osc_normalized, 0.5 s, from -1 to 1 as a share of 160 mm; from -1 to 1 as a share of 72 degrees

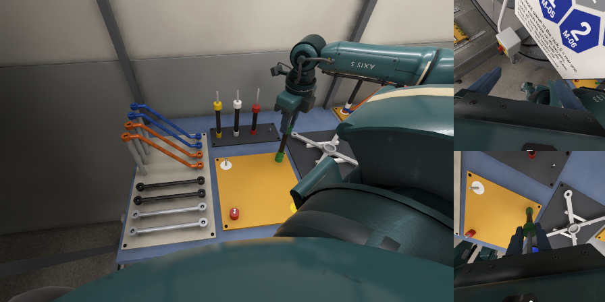R 313 -491 154, 0 0 -100, 4 -100 0, 24. L 108 321 525, 54 -2 -84, 9 -99 8, 110. Base. Head -42 48. Camera 88 -53 560, 50 -45 -74, -67 -74 0

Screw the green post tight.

[0.001, 0.002, -0.001, -0.001, -0.006, -0.829, 1.00, 0.000, 0.000, 0.000, 0.000, 0.000, 0.000, -1.00, 0.000, 0.000, 0.000, 0.000, 0.000]
